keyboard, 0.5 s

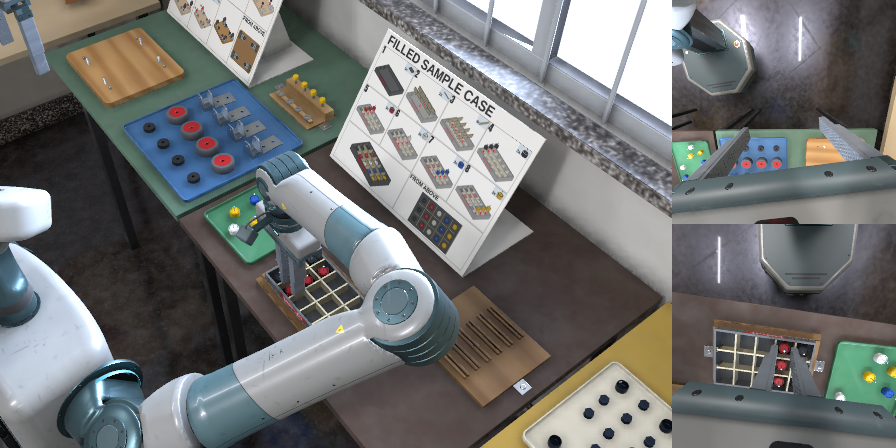R -85 1052 822, 0 100 0, -59 0 81, 24. L -606 817 1199, 0 100 0, -70 0 71, 128. Base. Camera 1093, 0 74 68, 100 1 0

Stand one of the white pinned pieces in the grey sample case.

R> a9 r24 w30
